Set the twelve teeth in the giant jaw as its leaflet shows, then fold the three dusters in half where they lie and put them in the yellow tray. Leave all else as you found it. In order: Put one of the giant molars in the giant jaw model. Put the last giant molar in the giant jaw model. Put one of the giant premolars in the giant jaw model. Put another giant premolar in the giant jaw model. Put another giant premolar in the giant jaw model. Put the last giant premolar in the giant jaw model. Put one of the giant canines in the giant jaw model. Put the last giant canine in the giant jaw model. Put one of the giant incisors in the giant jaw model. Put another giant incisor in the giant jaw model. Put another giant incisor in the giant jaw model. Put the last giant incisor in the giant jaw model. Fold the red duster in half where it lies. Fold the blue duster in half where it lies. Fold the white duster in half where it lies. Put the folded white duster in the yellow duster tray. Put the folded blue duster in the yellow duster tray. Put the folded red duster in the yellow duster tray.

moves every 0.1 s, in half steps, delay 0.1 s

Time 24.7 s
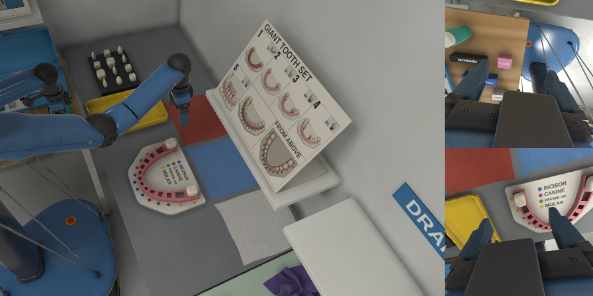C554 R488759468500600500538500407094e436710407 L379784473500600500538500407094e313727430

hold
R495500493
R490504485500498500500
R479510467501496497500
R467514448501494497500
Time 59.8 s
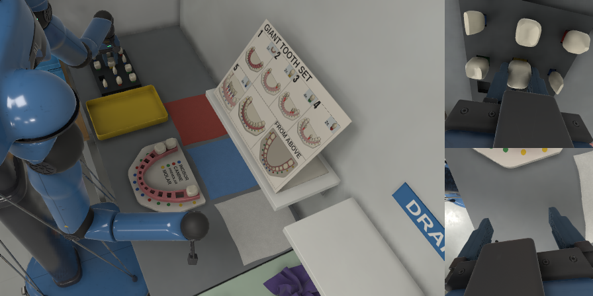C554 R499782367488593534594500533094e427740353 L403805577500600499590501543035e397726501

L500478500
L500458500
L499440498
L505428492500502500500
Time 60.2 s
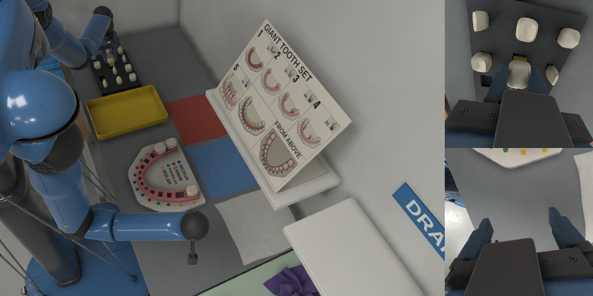C554 R499782367488593534594500533094e427740353 L403798577500600500590500543035e397727499

L515426483500506500500
L535450463500514500500
L554482440498522501500
L565498430498526501500
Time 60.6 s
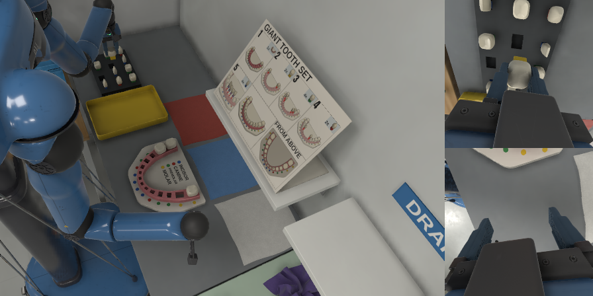C554 R499782367488593534594500533094e427740353 L409786571500600500593500536035e398730493

L565500430499526498500
L563500430499526498500
L561500431498526501500
L561500431498526501500
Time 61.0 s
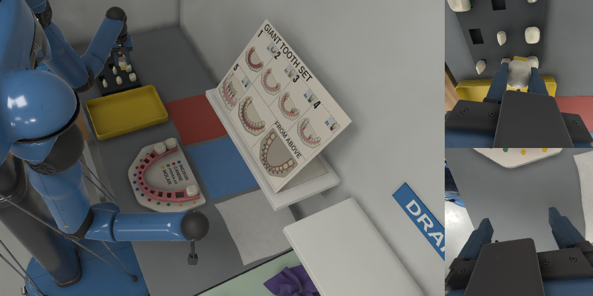C554 R499782367488593534594500533094e427740353 L423786556499600500599500516035e401736481

L563500430499524498500
L563500430499524498500
L562500429500526500500
L560500427500526500500
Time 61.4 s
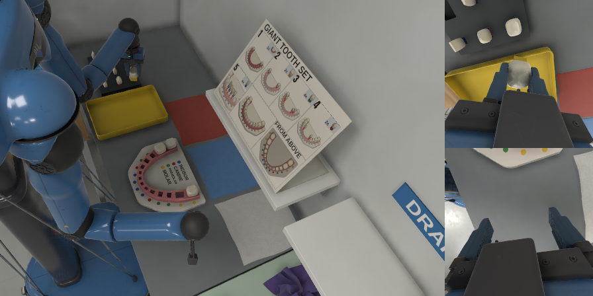C554 R499782367488593534594500533094e427740353 L437786540499600500600501497035e402738471

L558500428497526499500
L555500427497526499500
L554500423499524498500
L551500422499524498500
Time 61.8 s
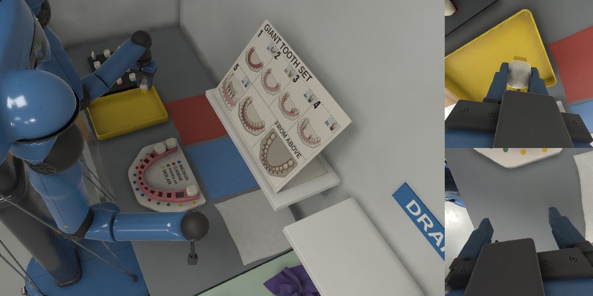C554 R499782367488593534594500533094e427740353 L450786524499600500597501477035e402740463

L549500421498526501500
L548500419498526501500
L545500418499526498500
L543500417499526498500
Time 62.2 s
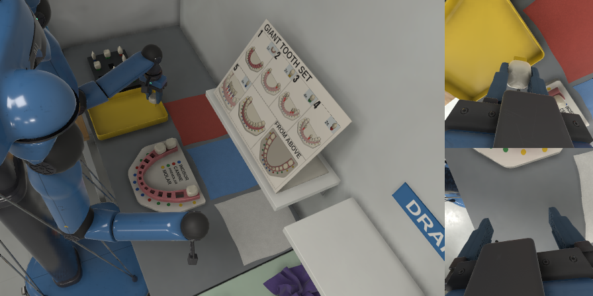C554 R499782367488593534594500533094e427740353 L461786506499600500591501458035e400740458

L541500418499526498500
L538500415497526499500
L535500413497526499500
L535500413500526500500
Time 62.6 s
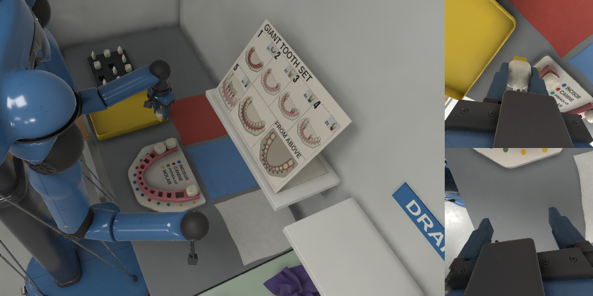C554 R499782367488593534594500533094e427740353 L470786487499600500580501440035e399740455

L532500412500526500500
L530500411497526499500
L528500412497526499500
L527500410497526499500
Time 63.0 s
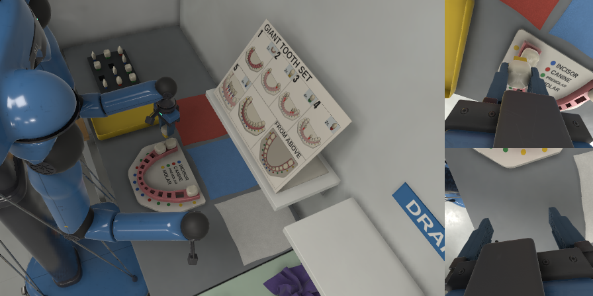C554 R499782367488593534594500533094e427740353 L477786467499600500566501425035e399740453

L525500409497526499500
L525500409498526501500
L525500411500526500500
L525500411499524498500
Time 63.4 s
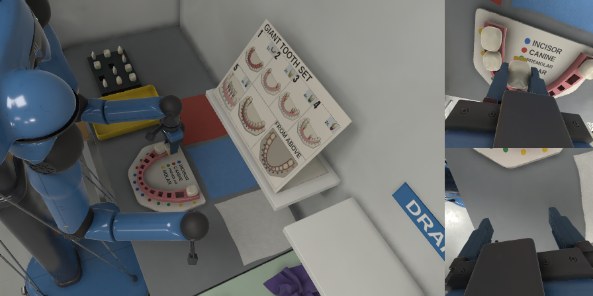C554 R499782367488593534594500533094e427740353 L483786447499600500550501413035e403740452

L525500409497524499500
L525500409498526501500
L525500409498526501500
L525500409498526501500
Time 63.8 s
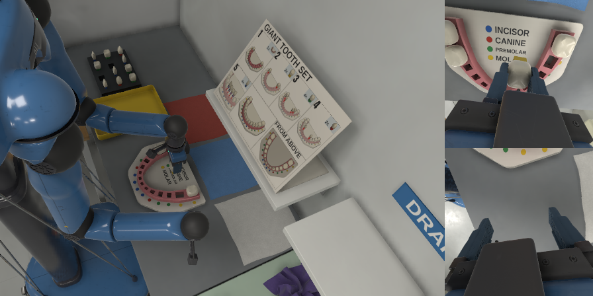C554 R499782367488593534594500533094e427740353 L488787426500600500532500405035e411739448

L523504416499524498500
L515522440499516498500
L507540469498508501500
L503538490
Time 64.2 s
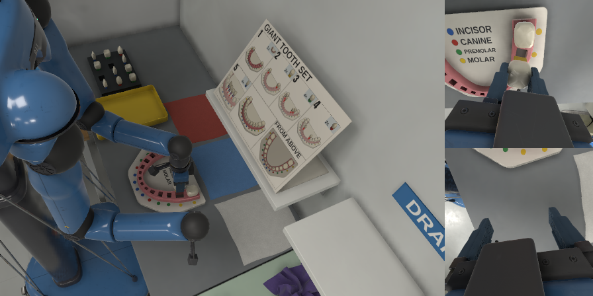C554 R499782367488593534594500533094e427740353 L492790411499600500517501402035e418737442

L500526500
L499512503
hold
hold
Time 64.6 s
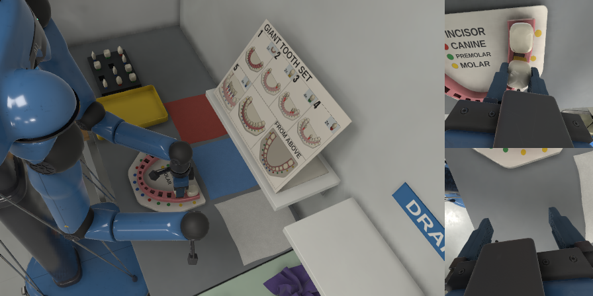C554 R499782367488593534594500533094e427740353 L492795410499600500517500401035e419736441

L500500500
L503502501
L503506501501500497500
L501506502
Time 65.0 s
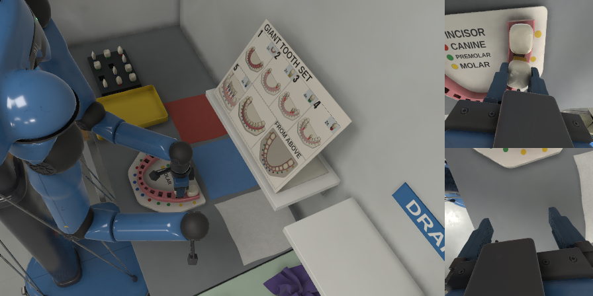C554 R499782367488593534594500533094e427740353 L493796411500600500517500401035e419736441

L501506502
L500504500
hold
L500500500
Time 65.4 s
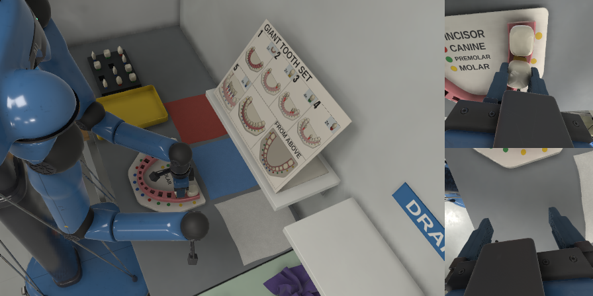C554 R499782367488593534594500533094e427740353 L493797411500600500517500401035e419736441

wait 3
L498500501
L498504501
L500506500
L500504500
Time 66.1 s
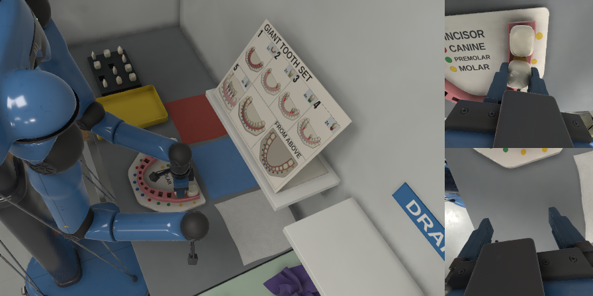C554 R499782367488593534594500533094e427740353 L493798411500600500517500401035e419736441

L500504500
L498504501
L500502500
hold
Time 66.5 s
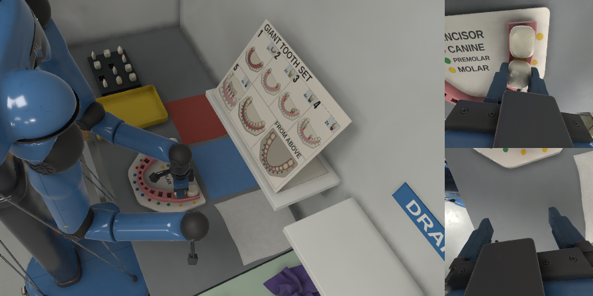C554 R499782367488593534594500533094e427740353 L493799411500600500517500401035e419736441

L500500500
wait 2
L500502500
L500504500
L500508500
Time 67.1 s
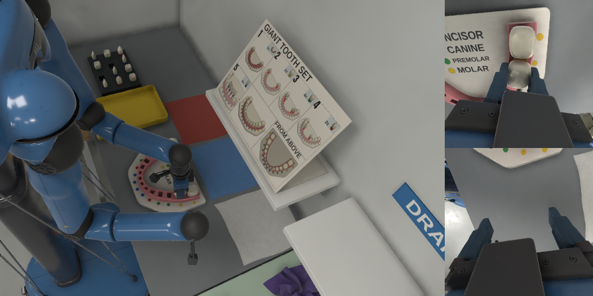C554 R499782367488593534594500533094e427740353 L493800411500600500517500401035e419736441

L500510500
L500512500
L500512500
L500512500
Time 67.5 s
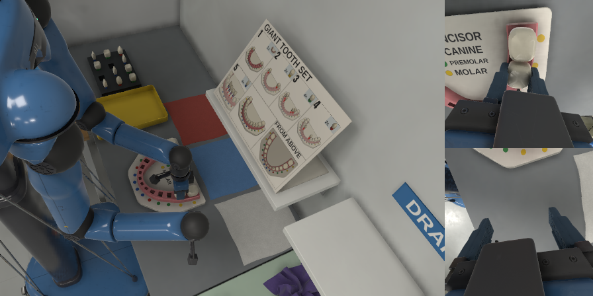C554 R499782367488593534594500533094e427740353 L493802411500600500517500401035e419736441

L500510500
L498508501
L498512501
hold
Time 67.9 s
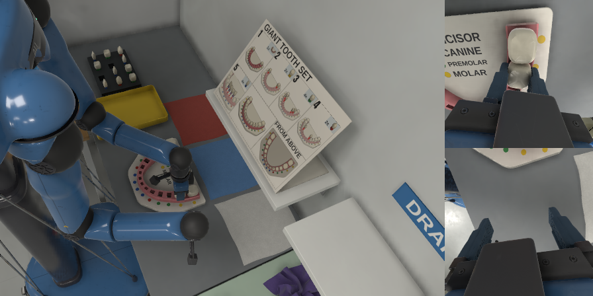C554 R499781367488593534594500533094e427740353 L493803411500600500517500401035e419736441

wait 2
L498510501
L498508501
L498506501
L498504501
L498502501
L498500501
L498498501
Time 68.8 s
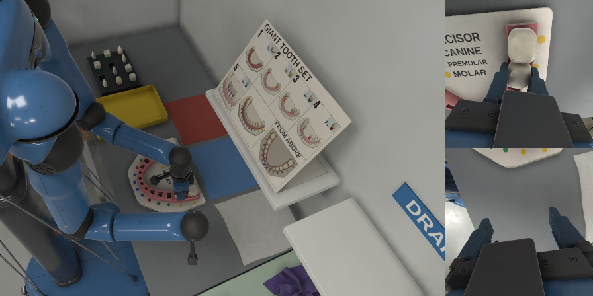C554 R499782367488593534594500533094e427740353 L493803411501600500517500401035e419736441

hold
L500498500
hold
L500498500
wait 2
L500502500
L500504500
hold
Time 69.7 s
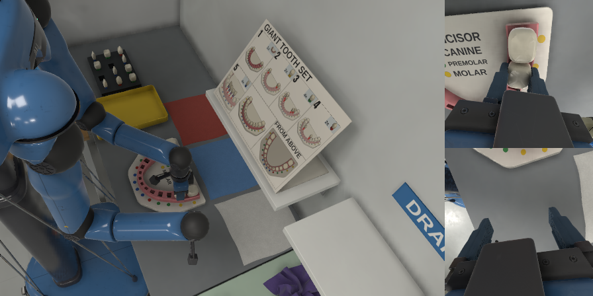C554 R499782367488593534594500533094e427740353 L493803411500600500517500401035e419736441

hold
L500502500500500500511
hold
hold
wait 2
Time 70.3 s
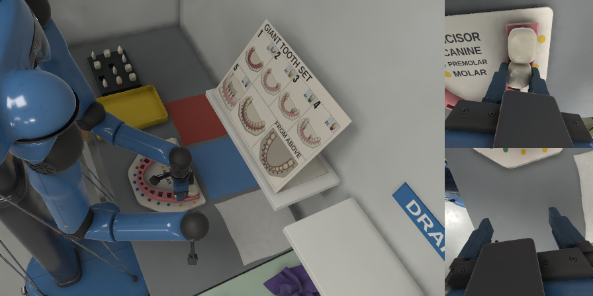C554 R499782367488593534594500533094e427740353 L493803411500600500517500401044e419736441

hold
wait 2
L500488500
L498474501
L498452505
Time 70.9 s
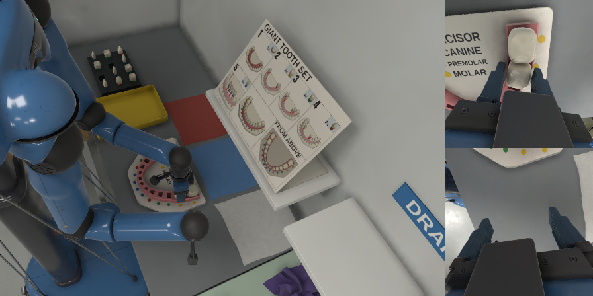C554 R499782367488593534594500533094e427740353 L493802411500600500517500401046e419736441

L497438514500496500500
L491456544500484500500
L485482577500474500500
L484496592501468502500
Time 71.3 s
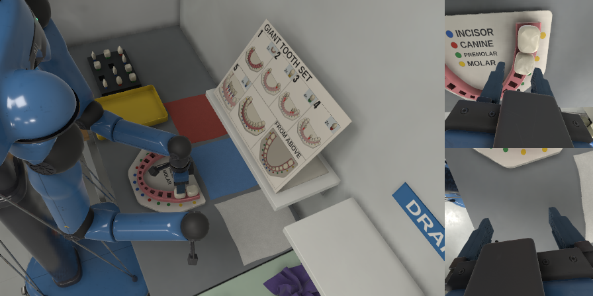C554 R499782367488593534594500533094e427740353 L492792415501600500522500402046e416737443

L483500595501468502500
L483500595500468500500
L483498595500468500500
L483498595502468499500
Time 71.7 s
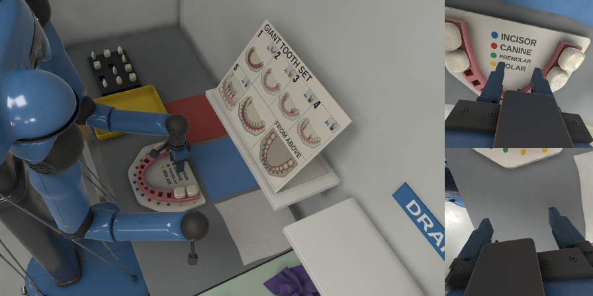C554 R499782367488593534594500533094e427740353 L488791436500600500545499411046e409739449

L481498595502468499500
L481498593501470502500
L479500594501470502500
L478500592502468499500
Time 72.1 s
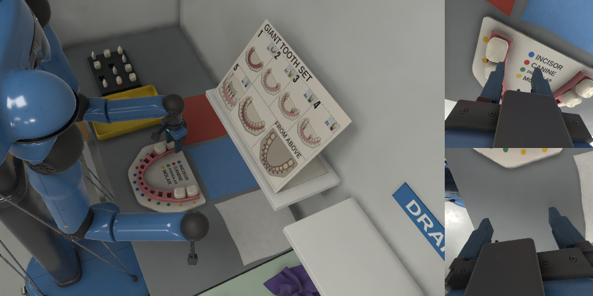C554 R499782367488593534594500533094e427740353 L484791457500600499565499424046e404740453

L475500591502468499500
L471498591503468501500
L469498591503468501500
L466500590500468500500
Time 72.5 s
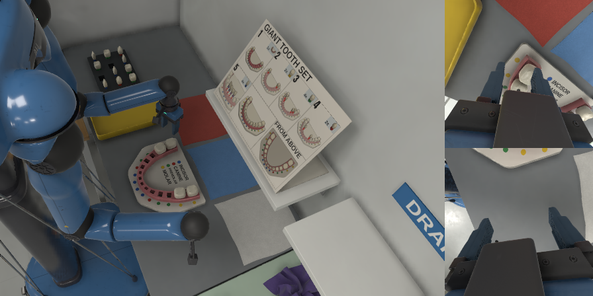C554 R499782367488593534594500533094e427740353 L478791478500600500582500443046e402740455

L464500589500468500500
L461500588502468499500
L459500587503468501500
L455500584503468501500
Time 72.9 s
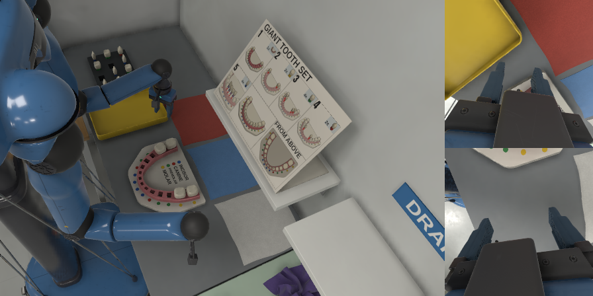C554 R499782367488593534594500533094e427740353 L469791498501600499594499465046e401740457

L453502583502468499500
L450502582500468500500
L450500582501468502500
L448500580501468502500
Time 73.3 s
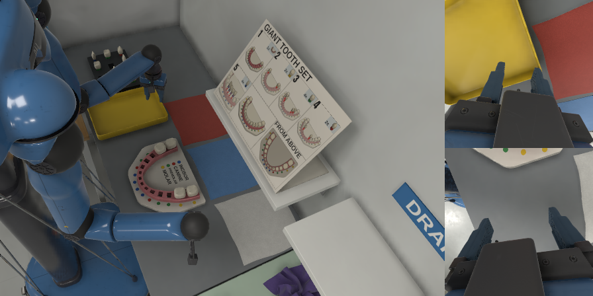C554 R499782367488593534594500533094e427740353 L459791516501600499599499489046e402740460

L445502579501468502500
L445502579503470501500
L444502577502470499500
L444500577500468500500
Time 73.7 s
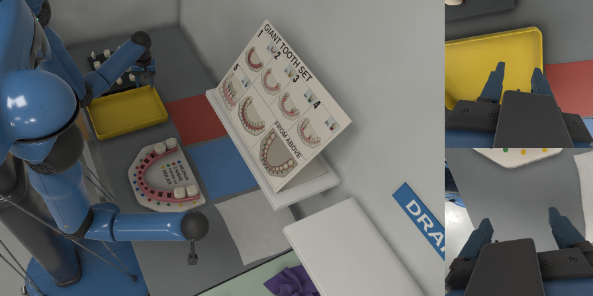C554 R499782367488593534594500533094e427740353 L446791534500600500599500513046e403739467

L446500577501468502500
L450502571503472501500
L456504562502474499500
L472510539500484500500
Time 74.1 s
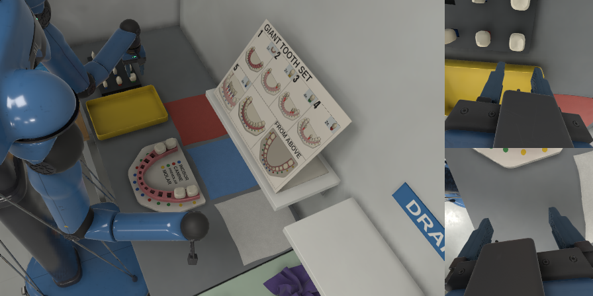C554 R499782367488593534594500533094e427740353 L434792550500600500593500536046e404737477

L489514515501494502500
L499510503
hold
hold
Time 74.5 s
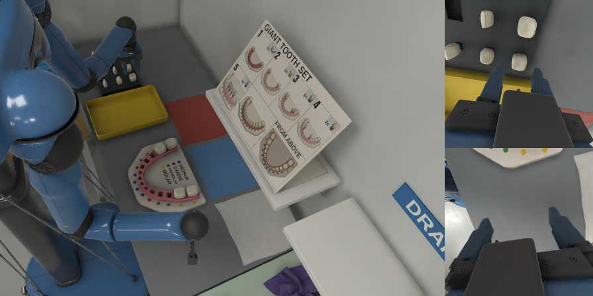C554 R499782367488593534594500533094e427740353 L431794556500600500590500544046e404735480

hold
L498506501
L500516500
L499524498
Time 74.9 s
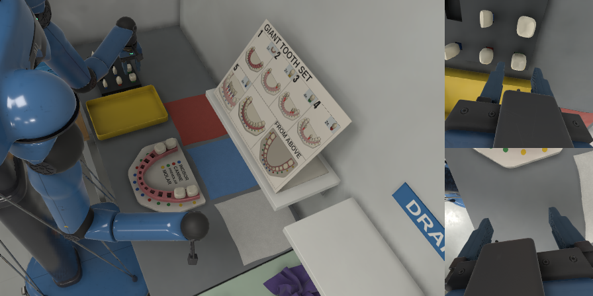C554 R499782367488593534594500533094e427740353 L431795556500600500590500543046e404735480

L499528498
L499530498
L500530500
L500524500
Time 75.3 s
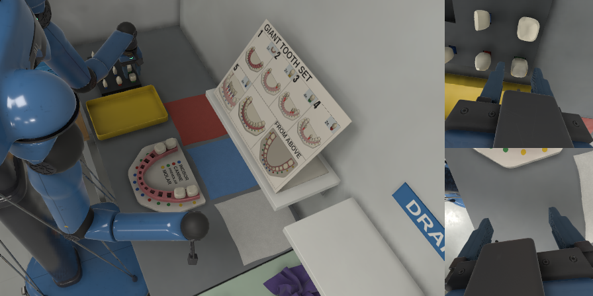C554 R499782367488593534594500533094e427740353 L431801555500600500590500543046e404735480

L500518500
hold
hold
hold
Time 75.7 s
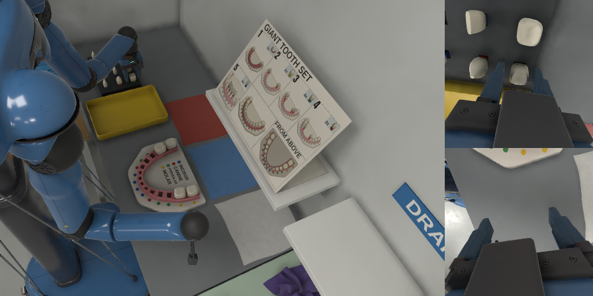C554 R499782367488593534594500533094e427740353 L431805555500600500590500543046e404735481

L500500500500500500460
L500500500500500500460
L500500500500500500460
hold
L500500500500500500463
